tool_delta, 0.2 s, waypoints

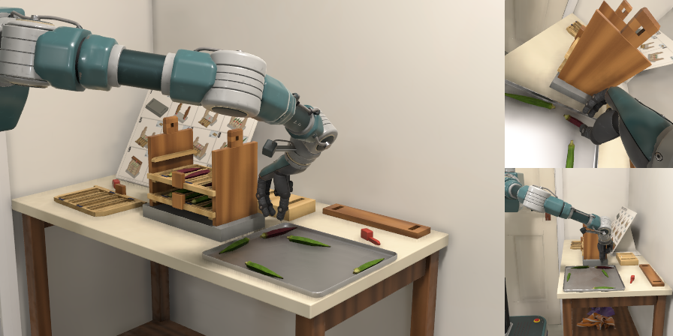R 49 503 1576, 0 100 1, -61 0 79, 20, tips 15 29 124, 24 65 125, 7 65 126, -10 40 66, -21 39 60. Base. Camera 1342, 0 25 97, 100 0 0

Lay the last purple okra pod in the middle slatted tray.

R499500500500500500501t500500500i500500500m500500500r500500500l500500500 B500500500
